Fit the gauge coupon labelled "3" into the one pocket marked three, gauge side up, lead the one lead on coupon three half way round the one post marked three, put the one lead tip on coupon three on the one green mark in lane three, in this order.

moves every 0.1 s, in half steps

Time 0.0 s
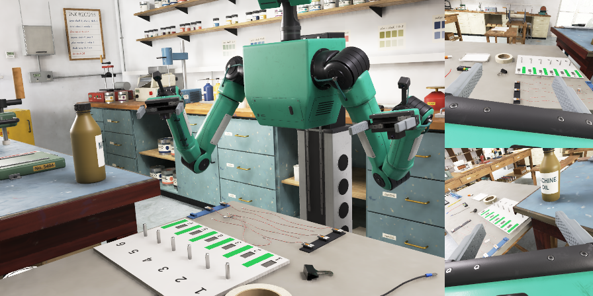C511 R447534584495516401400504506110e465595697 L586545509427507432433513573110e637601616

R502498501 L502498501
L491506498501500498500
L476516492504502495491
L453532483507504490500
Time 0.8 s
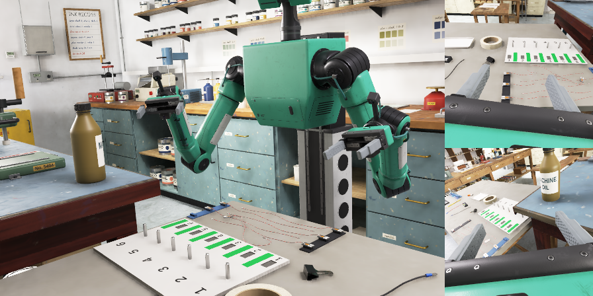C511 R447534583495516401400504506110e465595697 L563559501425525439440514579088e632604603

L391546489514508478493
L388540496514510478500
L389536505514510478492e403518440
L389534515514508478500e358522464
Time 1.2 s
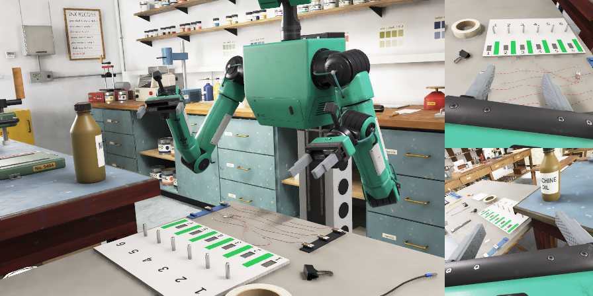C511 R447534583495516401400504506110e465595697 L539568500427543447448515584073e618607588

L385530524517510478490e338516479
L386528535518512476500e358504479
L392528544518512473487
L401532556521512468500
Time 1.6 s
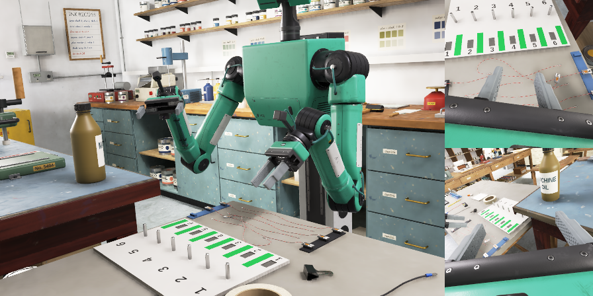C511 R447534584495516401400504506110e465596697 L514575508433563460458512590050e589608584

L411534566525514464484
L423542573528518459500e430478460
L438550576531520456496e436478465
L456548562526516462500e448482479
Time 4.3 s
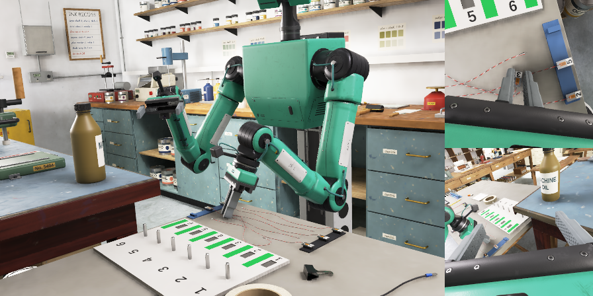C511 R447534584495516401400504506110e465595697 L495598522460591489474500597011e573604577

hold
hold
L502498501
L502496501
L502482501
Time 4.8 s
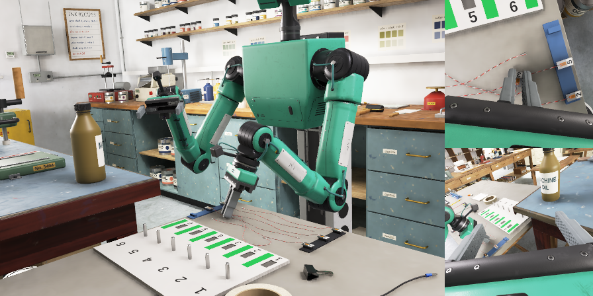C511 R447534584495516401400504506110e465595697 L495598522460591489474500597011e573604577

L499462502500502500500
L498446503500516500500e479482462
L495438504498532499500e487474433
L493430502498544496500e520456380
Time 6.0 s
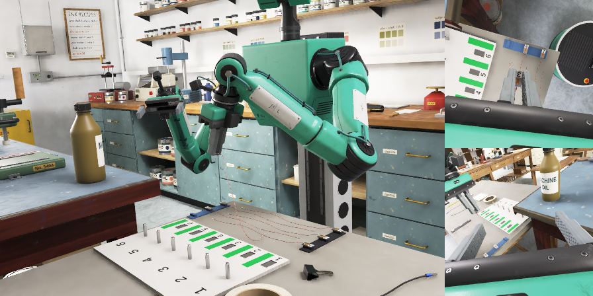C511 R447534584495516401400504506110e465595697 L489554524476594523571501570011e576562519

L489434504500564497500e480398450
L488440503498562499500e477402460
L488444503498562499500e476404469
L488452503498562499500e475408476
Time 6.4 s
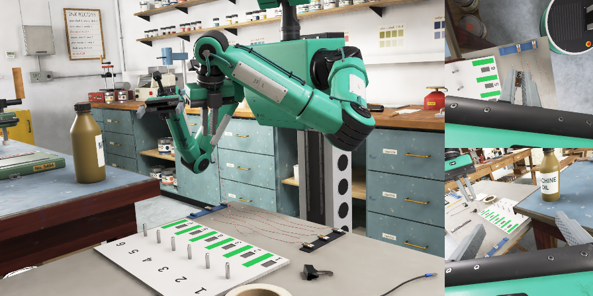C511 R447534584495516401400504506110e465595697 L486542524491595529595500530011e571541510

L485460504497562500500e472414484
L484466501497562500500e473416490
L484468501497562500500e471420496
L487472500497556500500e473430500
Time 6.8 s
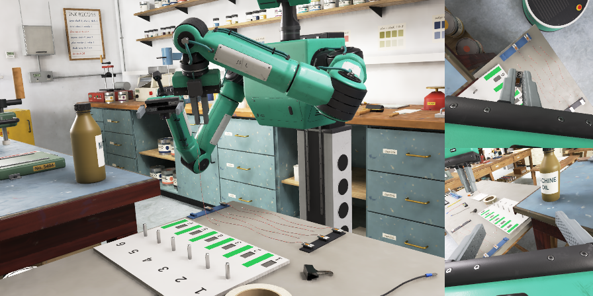C511 R447534584495516401400504506110e465595697 L483535525504596529599500484011e566523508

L489476502497544500500e476440502
L494484501500528500500e486460502
R502498501 Le493488502
hold
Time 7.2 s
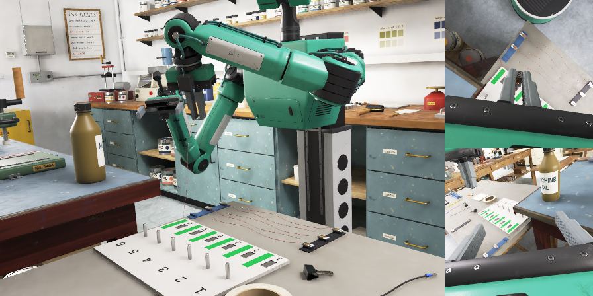C511 R447534584495516401400504506110e465596697 L482533524509596527595500468011e563514508

hold
hold
hold
L500498503
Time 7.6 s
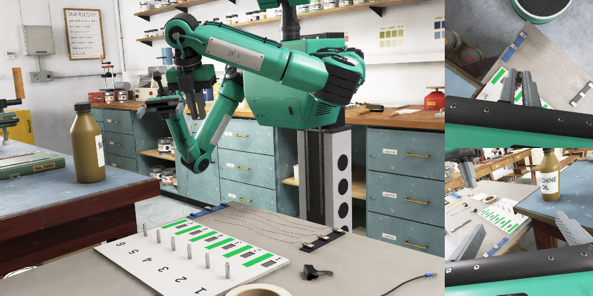C511 R447534584495516401400504506110e465596697 L482533524509596527595500468011e563515508

L501498506
hold
hold
hold
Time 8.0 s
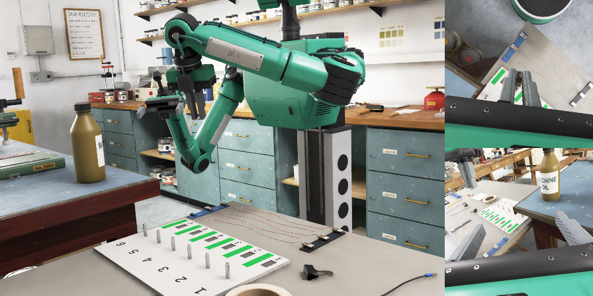C511 R447534584495516401400504506110e465596697 L482533525509596527595500468011e563515508

hold
hold
hold
hold
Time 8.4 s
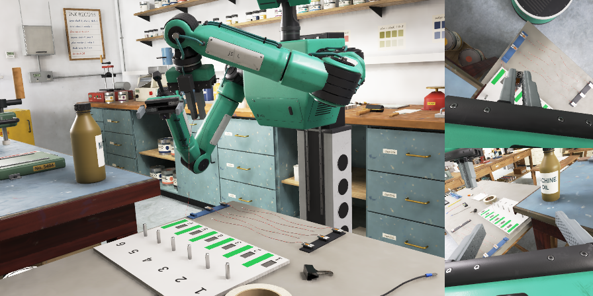C511 R447534584495516401400504506110e465596697 L482533525509596527595500468011e563515508

hold
hold
hold
hold
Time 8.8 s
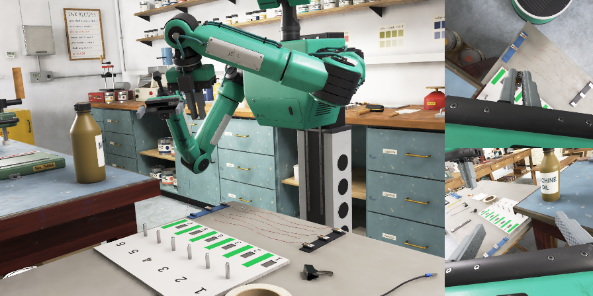C511 R447534584495516401400504506110e465596697 L482533525509596527595500468011e563515508

L506484505e504480498
L512472507e512464494
Re500500500 L525484496e529466492
L538506483e544478488
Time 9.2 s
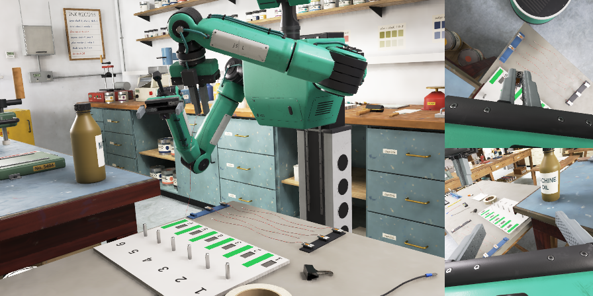C511 R447534584495516401400504506110e466595697 L485531524509596527595500468011e567509507

Re498500499 L534516478500500500500e538488489
L523516482e525494494
L512514491e512492497
L508514496e511494498
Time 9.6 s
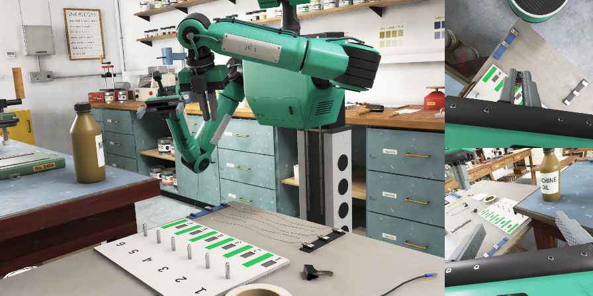C511 R447534583495516401400504506110e466595698 L489535521509596527595500468011e574507505

L504512498e506492499
L504512498e506494499
hold
hold
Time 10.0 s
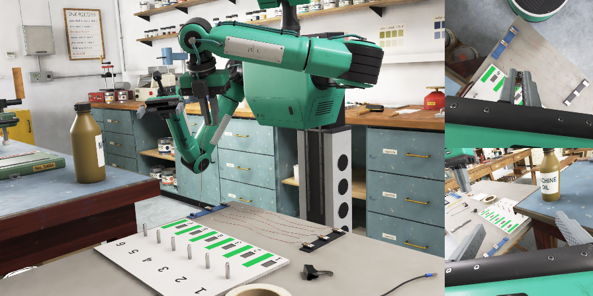C511 R447534583495516401400504506110e466595697 L490537520509596527595500468011e575505504

hold
hold
hold
hold
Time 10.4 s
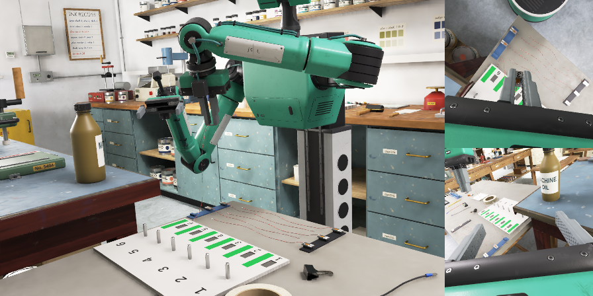C511 R447534583495516401400504506110e466595697 L490537520509596527595500468011e575505504

hold
hold
hold
hold
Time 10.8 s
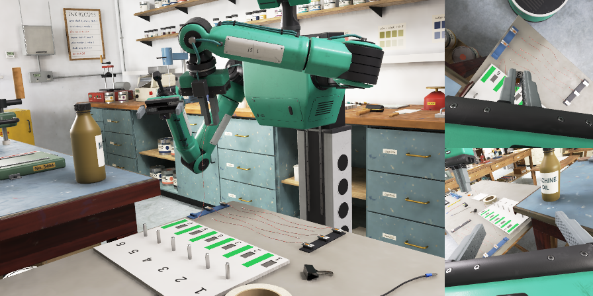C511 R447534584495516401400504506110e466595697 L490537520509596527595500468011e575505504

hold
hold
hold
hold
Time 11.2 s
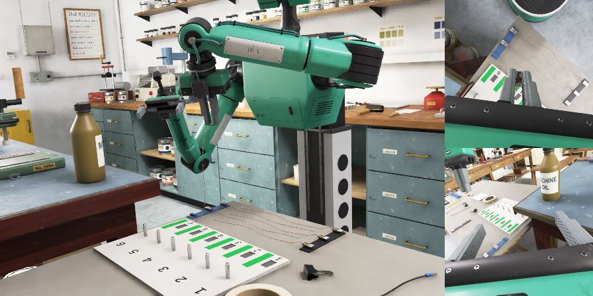C511 R447534584495516401400504506110e466595697 L490537520509596527595500468011e575505504

hold
hold
hold
hold
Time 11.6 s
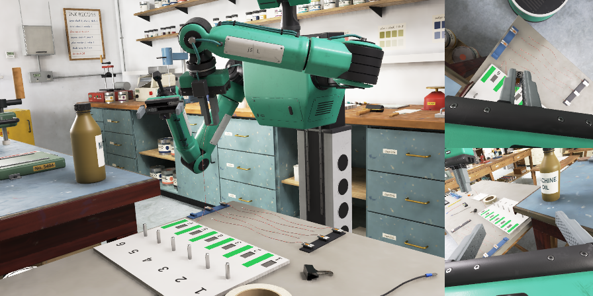C511 R447534584495516401400504506110e466595697 L490537520509596527595500468011e575505504

hold
hold
L513500492501514498500e504488501
L529500482504530498500e513478500
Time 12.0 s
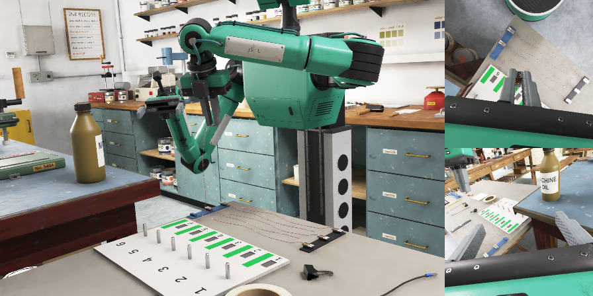C511 R447534584495516401400504506110e465596697 L491537519512596527592500461011e576504504

L540500473504542498500e516470499
L545502466505550496500e514464501
L545512463506552495500e513466502
L538522463506548495500e505468504
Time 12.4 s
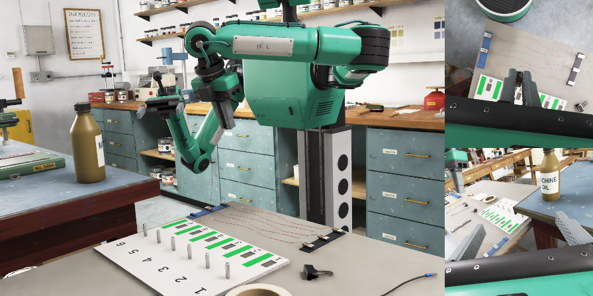C511 R447534584495516401400504506110e465596697 L500539511523594524572500431011e580497504

L522540464505532496500e498480503
L508556463502512497500e486498502
L495564464502504497500e476516502
L483562462
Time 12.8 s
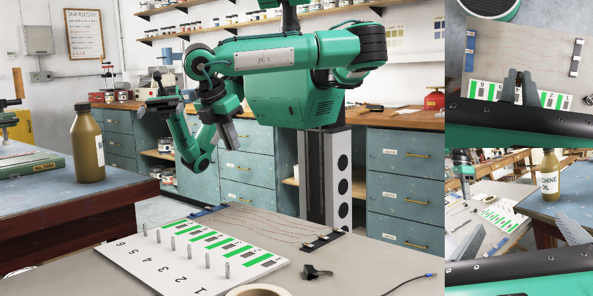C511 R447534583495516401400504506110e466595697 L501551503528593525565501424011e578496505

L472558457
L463552450
L454546448
L452544447
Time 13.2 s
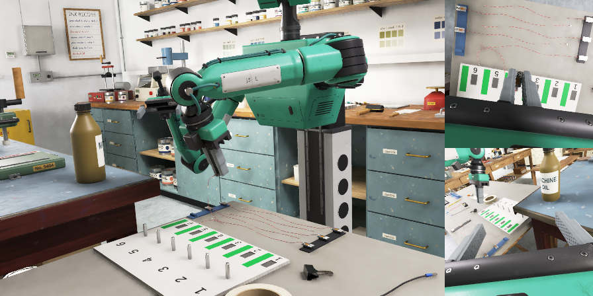C511 R447534583495516401400504506110e466595697 L493563491529593525565501424011e567503507

L460544443
L470548440495500504500e432528527
L484552438491500508500e453524520
L501552438489500512500
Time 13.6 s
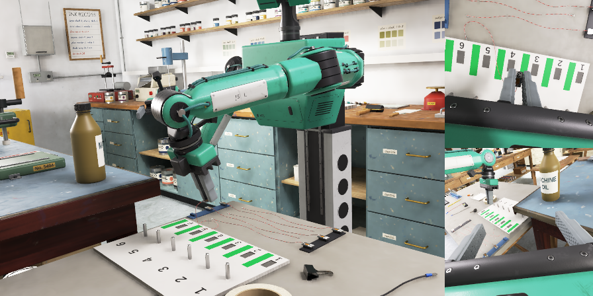C511 R447534584495516401400504506110e465596697 L487574478525594522565500424011e555508511

L517556448491500508500
L528556463
L534554485504500495500
L537546500510500487500
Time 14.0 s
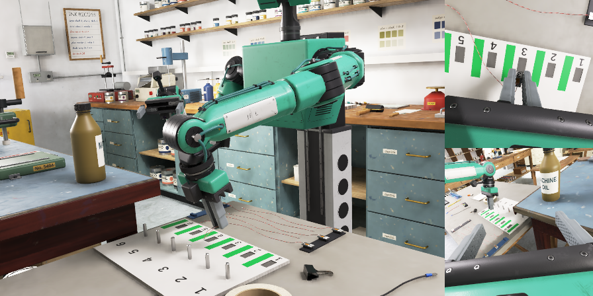C511 R447534583495516401400504506110e465595697 L493586471526594522565500424011e555515511

L534538511511500486500
L530530513508500489500
L520514510505500494500
hold
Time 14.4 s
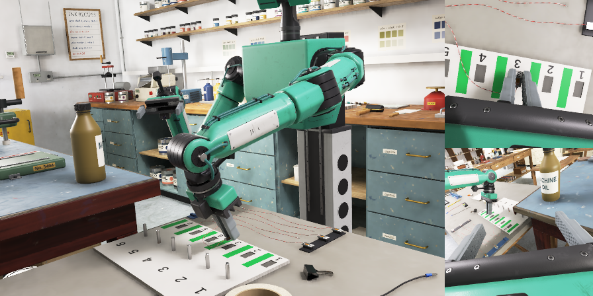C511 R447534583495516401400504506110e465595697 L498592473532591527565500424011e554520512

hold
L500498503
hold
hold
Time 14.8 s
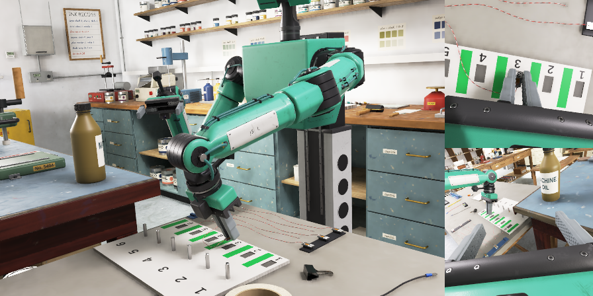C511 R447534583495516401400504506110e465596697 L498592473532591527564500424011e553520512

L499504504501500498500
L498512506
L496514505501498498500
L498512503
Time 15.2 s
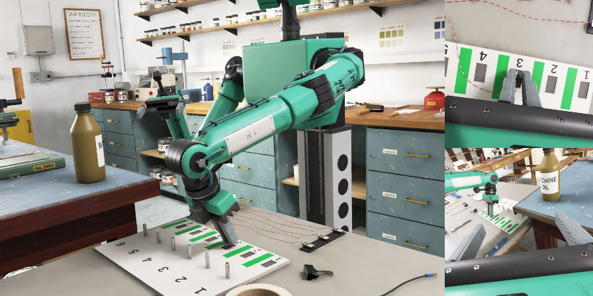C511 R447534583495516401400504506110e465596697 L497595473533590528565500424011e550522514

L499510504
L501508506500500500510
L502502504500500500508
hold
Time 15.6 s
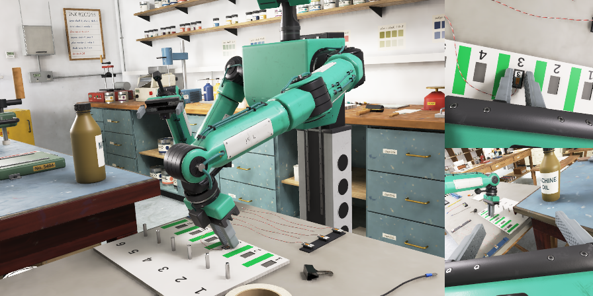C511 R447534584495516401400504506110e465595697 L497596473533590529565500424019e549524515

hold
hold
hold
L501480506
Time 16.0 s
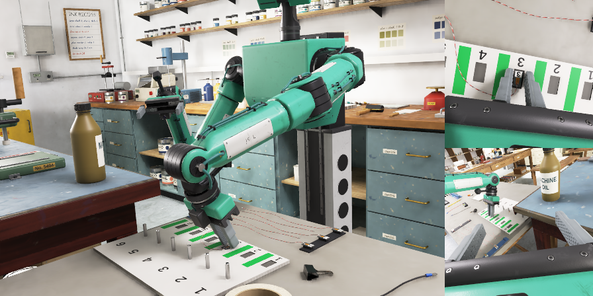C511 R447534584495516401400504506110e466596697 L497596473533590529565500424019e548524515

L499464512
L493458530494498505500e541464475
L489464552489498512500e566456465
L484464568485496516503e572458467
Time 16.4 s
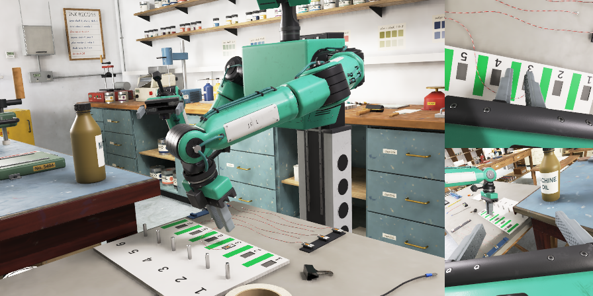C511 R447534584495516401400504506110e465596697 L494588480528593523566499425019e558517510

L475466584483496520500e568464476
L465476594480496523500e550472483
L460494597480494523500e530482490
L457514595482494521500
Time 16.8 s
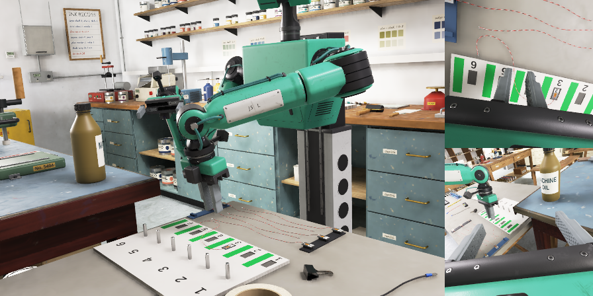C511 R447534584495516401400504506110e465596697 L487585499512599510569499427022e570510506

L454530588483496520500
L459534575487496518500
L471526556490498513500
L484514535494498508500
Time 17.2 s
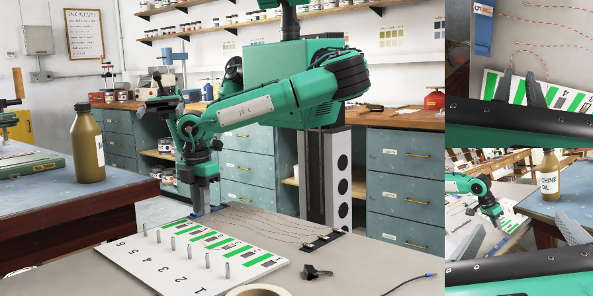C511 R447534583495516401400504506110e465596697 L479591513501600501570500429022e569512506

L492506517
L499500504
hold
hold
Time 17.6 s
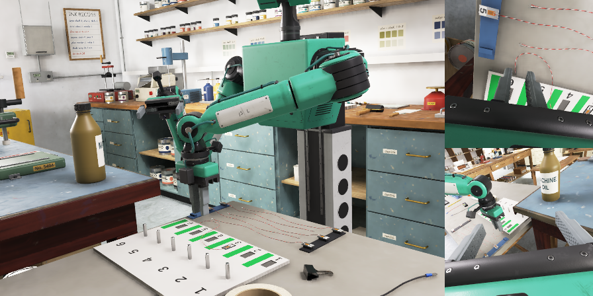C511 R447534584495516401400504506110e465596697 L479592514500600500571500429022e568512506

hold
L496510505499492502493
L495524506499486502491
L497526508500488500500e484510505
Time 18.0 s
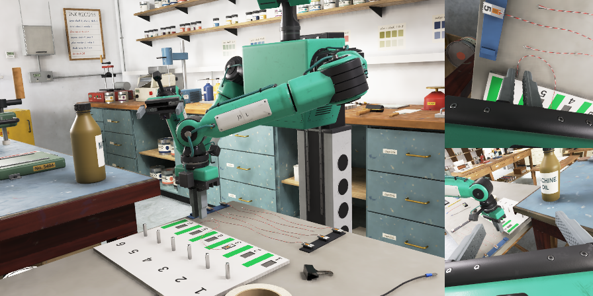C511 R447534584495516401400504506110e466596697 L478595515500600500575500434013e567514507

L499520504500494500500
L500516503
L503516502500498500500
hold
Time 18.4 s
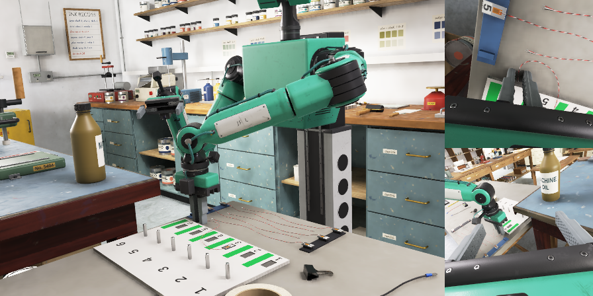C511 R447534584495516401400504506110e466595698 L478599515500600500577500436013e566515507

hold
hold
L500502500
L500504500
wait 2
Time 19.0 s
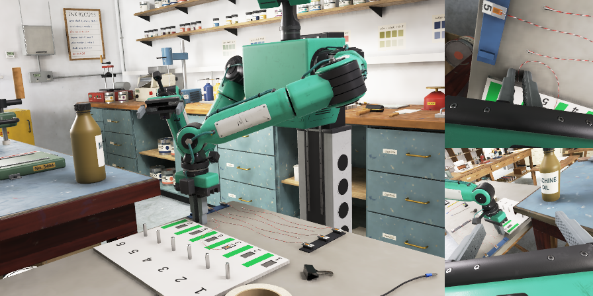C511 R447534584495516401400504506110e466595697 L478599515500600500577500436013e566515507

L500504500500500500497
hold
L502504501498500499497
hold
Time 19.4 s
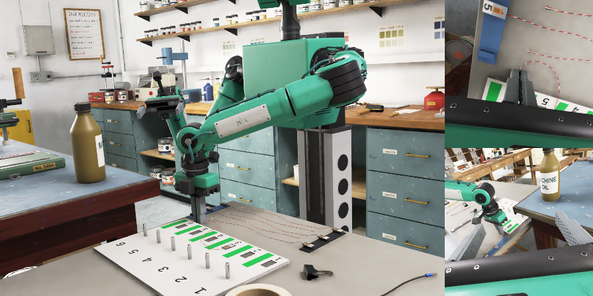C511 R447534584495516401400504506110e466595697 L477599515500600500577500436003e566515507

L502504501500500500497
hold
L503500500
L506484502
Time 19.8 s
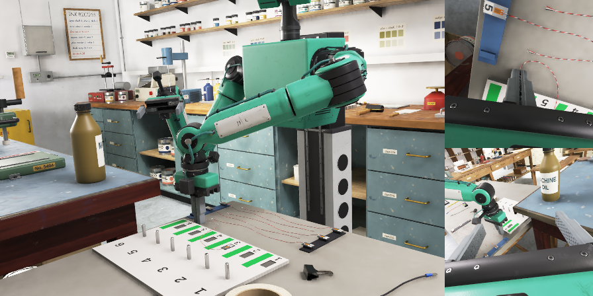C511 R447534584495516401400504506110e466595697 L478599515500600501577501436001e566516507

L509464502497502500500
L514442485494514505500
Re497500498 L520430467489526512500e542462487
L525426446484536515500
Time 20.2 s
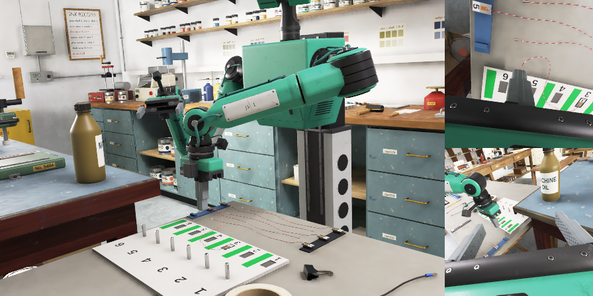C511 R447534584495516401400504506110e466595697 L481587510494600495567500426000e573510505

L527424430480544520500
L529424424479548522500
L527422423479548522500
L526422425479546522500e580480497
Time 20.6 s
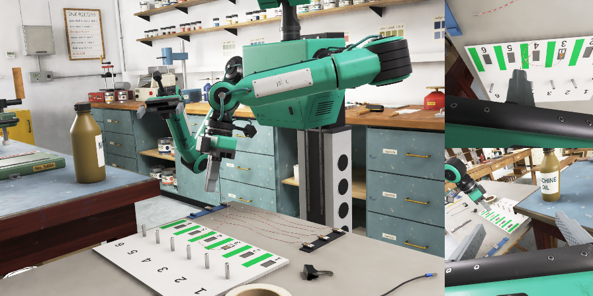C511 R447534583495516401400504506110e465595697 L486570494474595485538495408000e591505502

L526422425479546522500
L525422426477548520500
L523424425477548520500
L515430424478548523500
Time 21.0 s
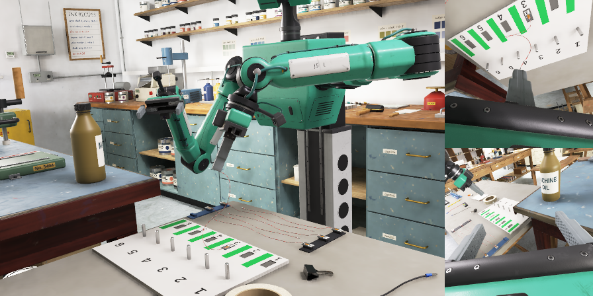C511 R447534583495516401400504506110e465595697 L492554477454587482506483402000e607503503

L503438420476552522500
L481454418472552514500
L457470418470552507500e448500493
L430496423468550503500
